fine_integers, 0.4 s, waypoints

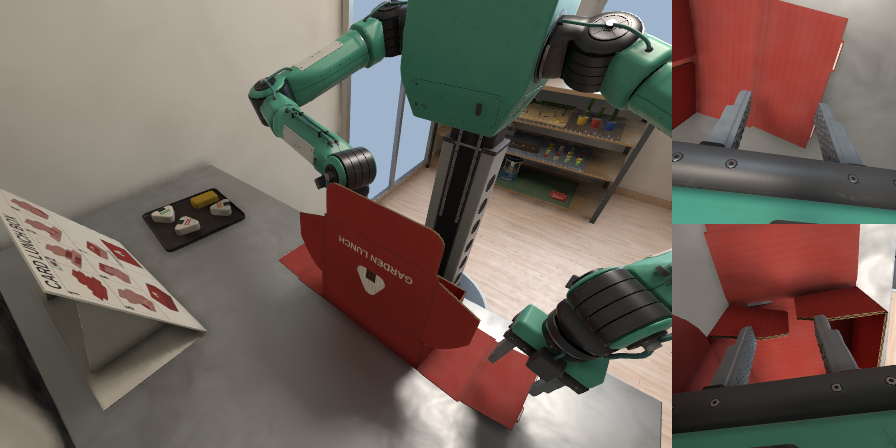R 551 23 86, 1 0 -100, -100 -2 -1, 55. L 550 386 64, -1 -20 -98, 0 98 -20, 59. Base. Camera 940 351 570, -58 -54 -62, -68 73 0
55136,2288,8558,-22324,21959,-90,5493,55031,38606,6431,24,-31189,3222,5950,0,0,0

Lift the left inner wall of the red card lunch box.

55036,2157,7845,-22326,22055,-45,5610,54976,40775,2452,-16,-31114,4025,5950,-1,14,2
